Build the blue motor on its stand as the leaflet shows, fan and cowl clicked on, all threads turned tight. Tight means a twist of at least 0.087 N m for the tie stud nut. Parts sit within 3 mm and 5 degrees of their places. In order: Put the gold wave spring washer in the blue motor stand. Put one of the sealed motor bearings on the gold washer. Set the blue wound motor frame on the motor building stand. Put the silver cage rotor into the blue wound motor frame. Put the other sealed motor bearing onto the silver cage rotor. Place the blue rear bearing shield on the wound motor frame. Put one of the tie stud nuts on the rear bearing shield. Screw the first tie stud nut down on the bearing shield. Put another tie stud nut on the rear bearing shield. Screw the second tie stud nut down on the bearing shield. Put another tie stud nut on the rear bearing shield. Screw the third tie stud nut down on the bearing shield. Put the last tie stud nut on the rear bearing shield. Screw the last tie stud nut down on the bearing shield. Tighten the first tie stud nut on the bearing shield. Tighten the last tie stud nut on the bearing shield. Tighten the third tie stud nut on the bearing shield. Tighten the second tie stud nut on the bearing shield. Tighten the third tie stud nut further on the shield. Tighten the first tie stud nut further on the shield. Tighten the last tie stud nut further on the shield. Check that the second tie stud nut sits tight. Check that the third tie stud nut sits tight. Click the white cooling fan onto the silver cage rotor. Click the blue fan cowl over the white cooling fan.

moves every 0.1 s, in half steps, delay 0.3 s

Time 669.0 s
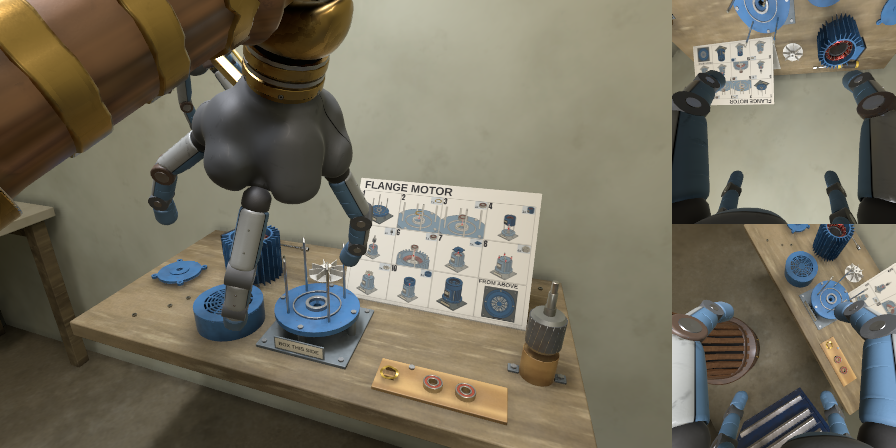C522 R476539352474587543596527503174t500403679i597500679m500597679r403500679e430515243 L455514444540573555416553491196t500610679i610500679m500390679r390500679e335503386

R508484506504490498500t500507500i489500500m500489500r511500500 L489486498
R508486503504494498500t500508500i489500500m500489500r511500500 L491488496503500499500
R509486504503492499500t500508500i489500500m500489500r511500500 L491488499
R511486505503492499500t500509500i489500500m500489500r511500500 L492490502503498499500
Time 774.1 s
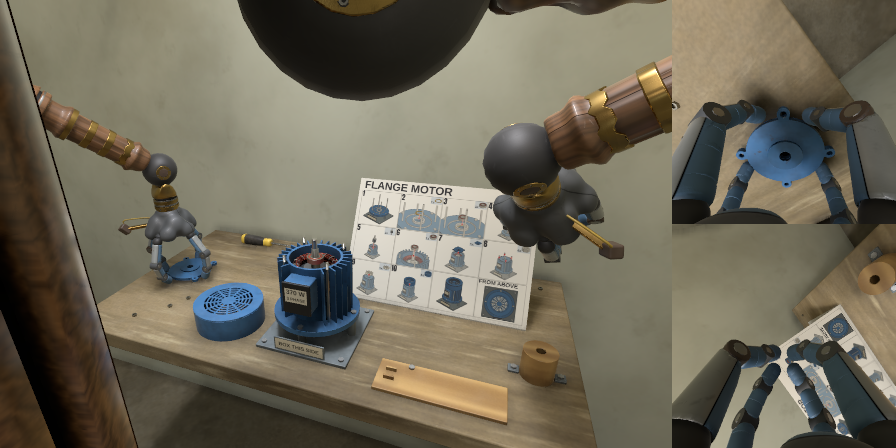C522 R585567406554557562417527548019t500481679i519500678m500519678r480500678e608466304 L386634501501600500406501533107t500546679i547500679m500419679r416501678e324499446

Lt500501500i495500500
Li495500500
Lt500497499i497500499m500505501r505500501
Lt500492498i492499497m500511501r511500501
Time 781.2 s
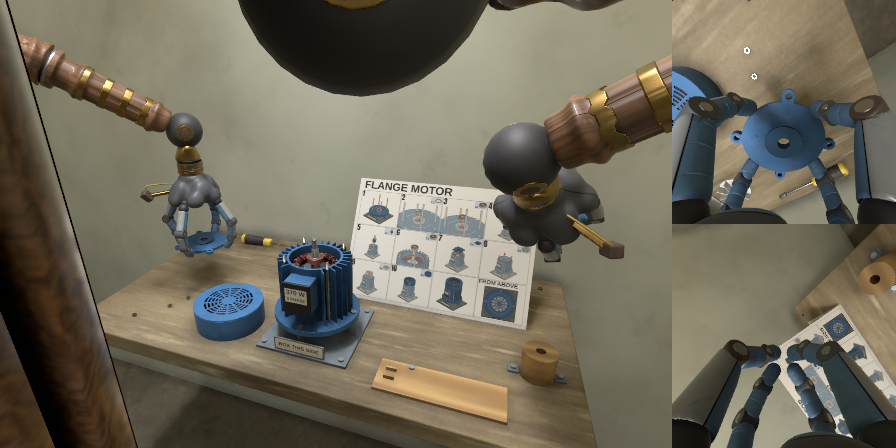C522 R585567406554557562417527548019t500481679i519500678m500519678r480500678e608466304 L410607491500600501402500521109t500560679i562500679m500432679r433500679e330483450

L598438424498504499500e563476525
L600438422498504499500e570476525
L598438424e580476524
L600438425498504499500e584476522
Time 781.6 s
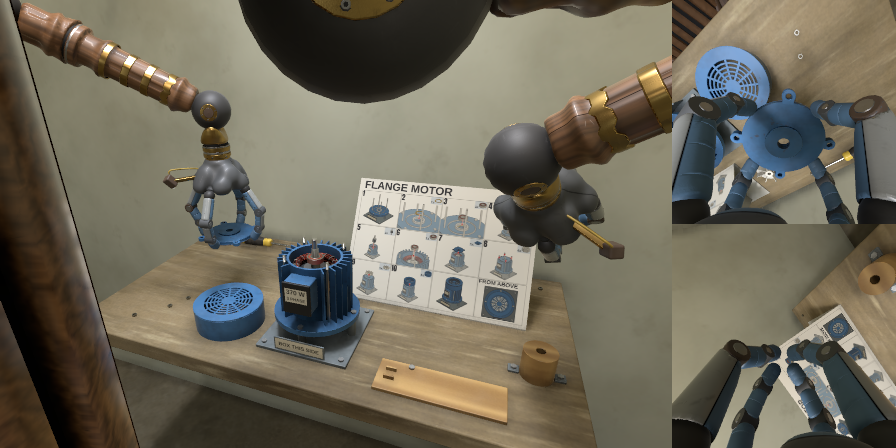C522 R585567406554557562417527548019t500481679i519500678m500519678r480500678e608466304 L432594475500600500403500524109t500560679i562500679m500432679r433500679e341474455

L598440424498504499500e590478519
L597440425500504500500e593478516
L597438425498504499500e595482512
L595452426498504499500e597488509
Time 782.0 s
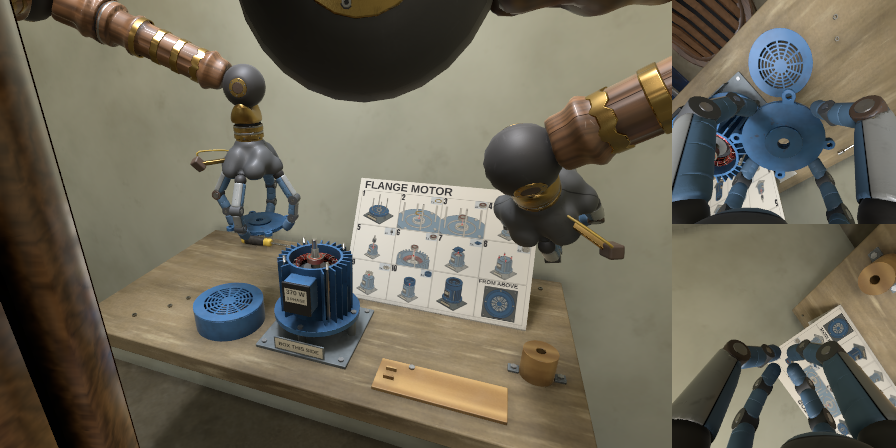C522 R586567406554557561417527548019t500481679i519500678m500519678r480500678e608466304 L454581458500600500404500526109t500560679i562500679m500432679r433500679e357468460

L590476430e601500507
L566508448498502499500e579520507
L532536473e546532507
L506540492499502497500
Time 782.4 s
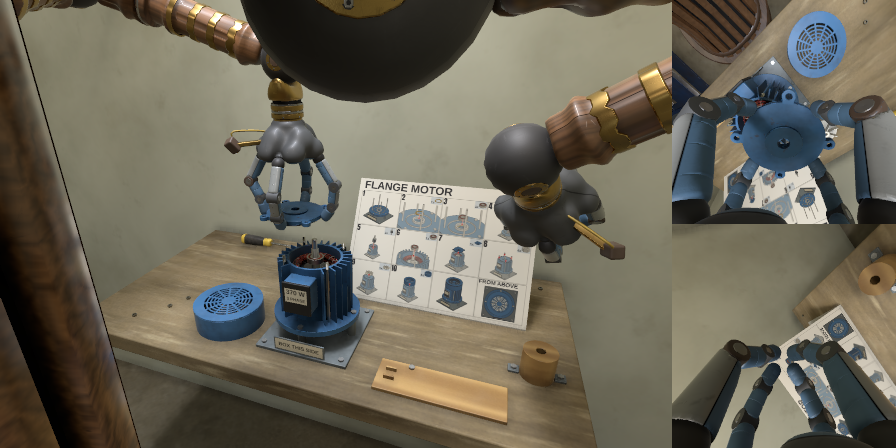C522 R586567406554557562417527548019t500481679i519500678m500519678r480500678e608466304 L476571442499600500404499529109t500560679i562500679m500432679r433500679e378463463

hold
L494500501m498513498r514501498
hold
hold
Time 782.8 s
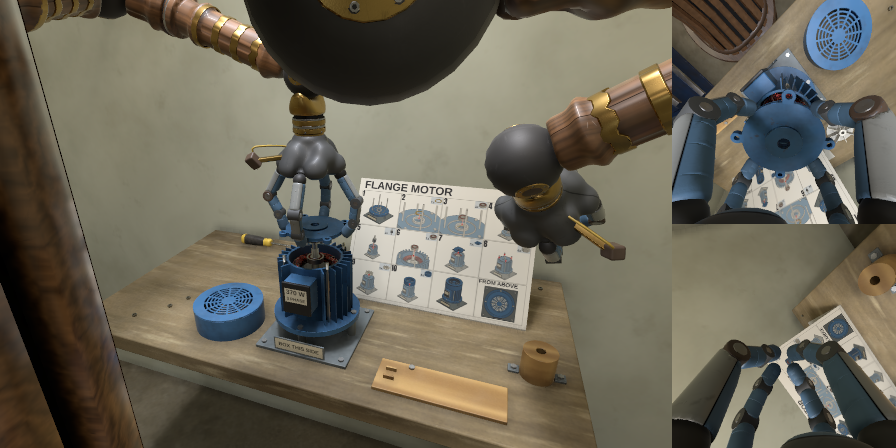C522 R586567406554557562417527548019t500481679i519500678m500519678r480500678e608466304 L483577437499600499405500530109t500560679i562500679m500432679r433500679e390467464

L498504496
L496514495503498499500e511504502
L495522497i486501497m500512499r514499498e512510503
L497526498500498500500e509518504
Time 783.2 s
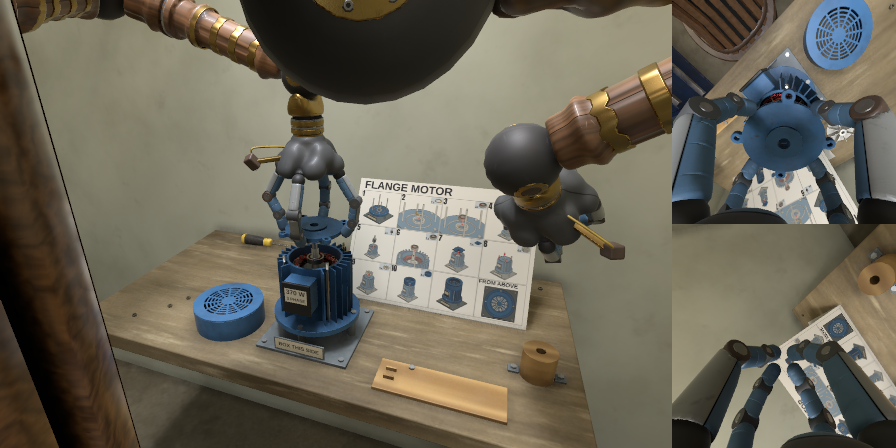C522 R586567406554557562417527548019t500481679i519500678m500519678r480500678e608466304 L483577437500600499405500530109t500560679i562500679m499432678r433501679e390468464

L497530498e508524503
L497526501e509520501
L497522501501500498500
L498516499
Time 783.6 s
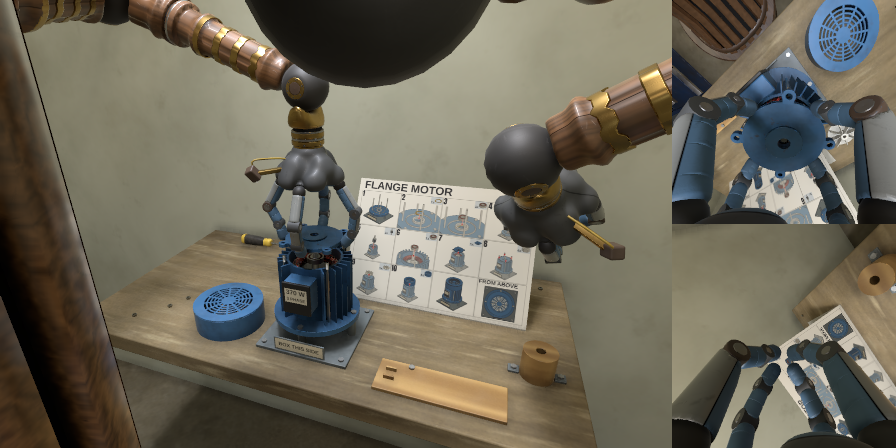C522 R586567406554557562417527548019t500481679i519500678m500519678r480500678e608466305 L483583436500600500404500529109t500560679i562501678m500432679r433500679e391470465

L497514498
L497514498
L498510499
hold
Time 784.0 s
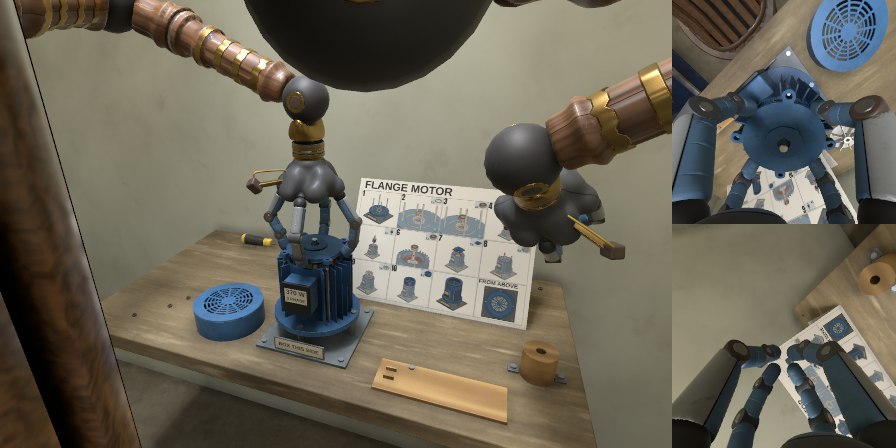C522 R586567406554557562417527548019t500481679i519500678m500519678r480500678e608466304 L483588437500600500404500528109t500561679i562501678m500432679r433500679e392473465

hold
L498498499500500500500
hold
hold
hold
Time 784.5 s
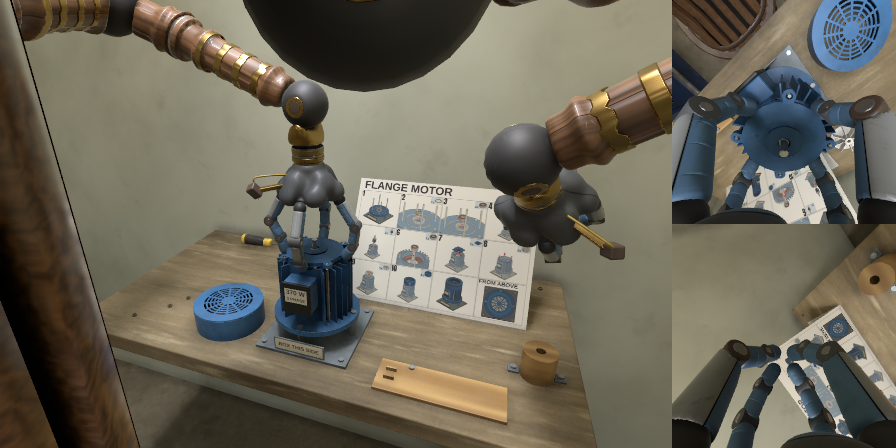C522 R586567406554557562417527548019t500481679i519500678m500519678r480500678e608466304 L483589437501600500404500528109t500561679i562501678m500432679r433500679e392475465

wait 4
Li487499498m499510499r512500499
Lt500496499i494500499m499505499r506500499
Lt500501500i501500500m500499500r499500500
Lt500501500
Lt500501500i501500500m500498500r498500500
Lt500502500i502500500m500498500r498500500
Lt500504500i504500500m500496500r496500500
Lt500508500i507500500m500495500r496500500
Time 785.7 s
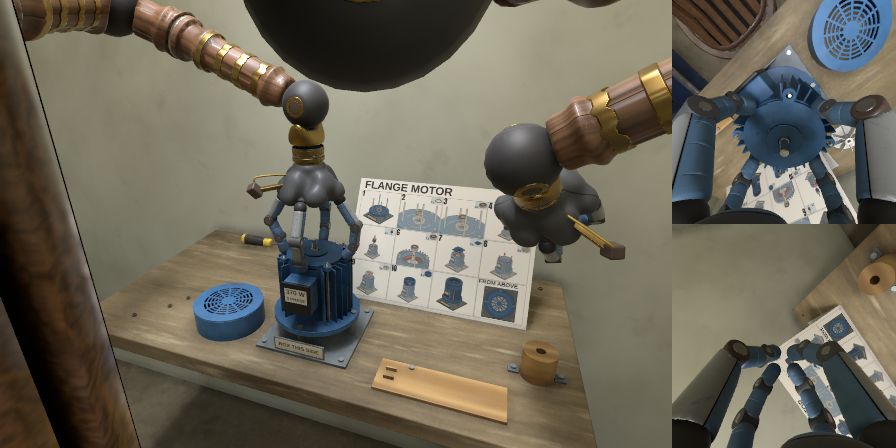C522 R586567406554557562417527548019t500481679i519500678m500519678r480500678e608466304 L483589437500600500404500528112t500563679i564501679m500431678r432501679e392475465

Lt500506500i506499500m500498500r498500500
Lm500501500r500499500
hold
hold
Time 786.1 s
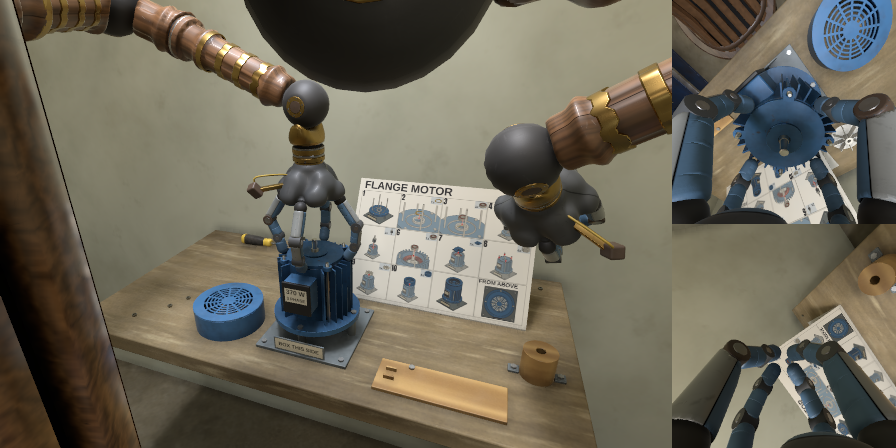C522 R586567406554557562417527548019t500481679i519500678m500519678r480500678e608466304 L483589437500600500404500528122t500569679i568501679m500427678r428501679e392475465

Lr501500500
hold
L496484499
L496462499
L497450498
L497450498e499468494
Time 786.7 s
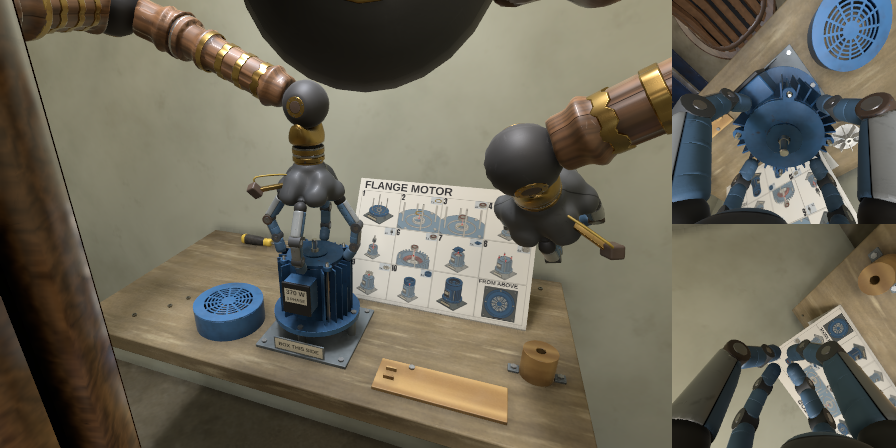C522 R586567406554557562417527548019t500481679i519500678m500519678r480500678e608466304 L483589437500600500404500528123t500570679i571500679m500428678r429500679e392475465

L498466499e502480497
L498484499
hold
hold
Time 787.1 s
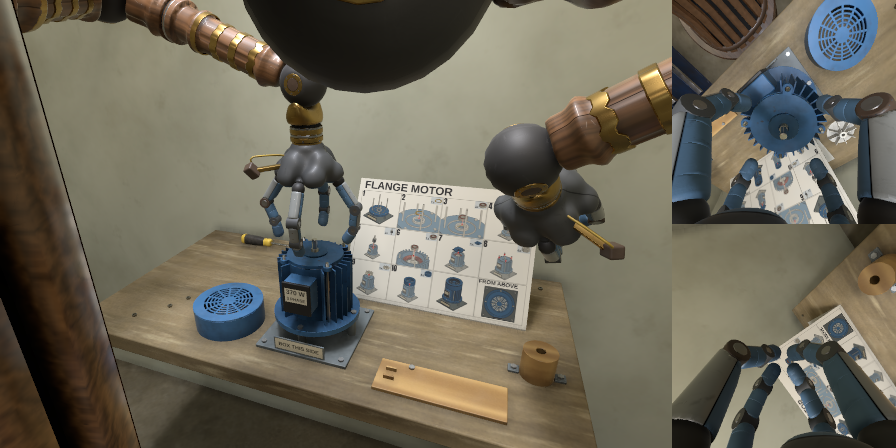C522 R586567406554557562417527548019t500481679i519500678m500519678r480500678e608466304 L483579437500600501404500528123t500570679i571500679m500429678r429500679e390469465

hold
hold
Lt500501500i502500501r499500501
Lt500508502i512500501m500493502r489500501
Lt500521503i539500499m500480503r461500499
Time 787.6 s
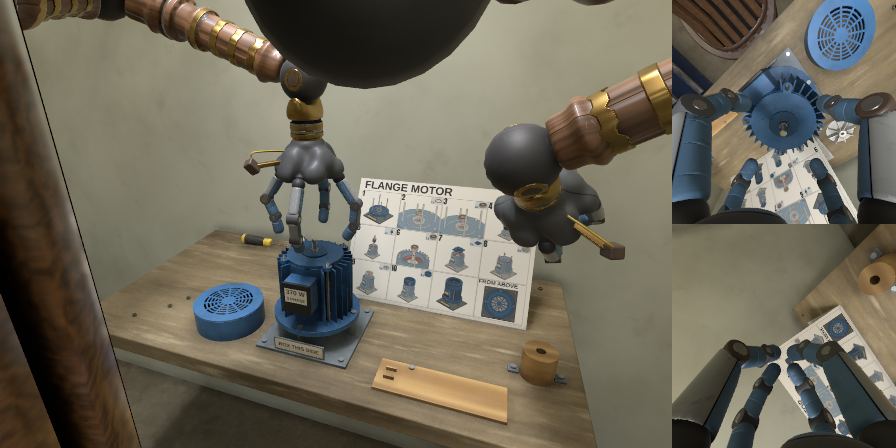C522 R586567406554557562417527548019t500481679i519500678m500519678r480500678e608466305 L483578437500600500404500528123t500570679i571500679m500429678r429500679e390468465

Lt500532501i560500487m500469501r441500488
Lt500528498i553500483m500470498r443500480
Lt500517497i536500481r470500485
Lt500509498i517500488r485500490
Lt500505499i509500492r491500493
